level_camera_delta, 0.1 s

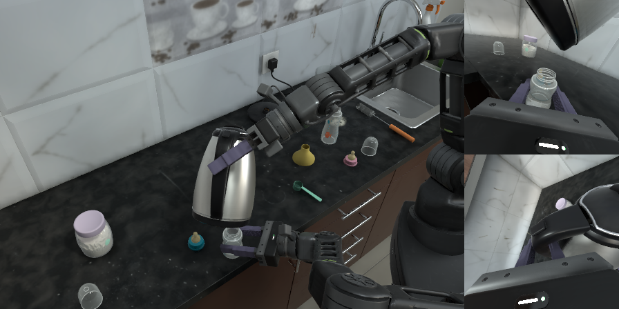R -28 544 577, -82 51 -28, 14 64 75, 30. L -3 849 614, -92 26 29, 30 0 95, 52. Camera 898, 0 66 75, 100 -1 0

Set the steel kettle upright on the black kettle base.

R500501555510502499470 L500500500500500500490
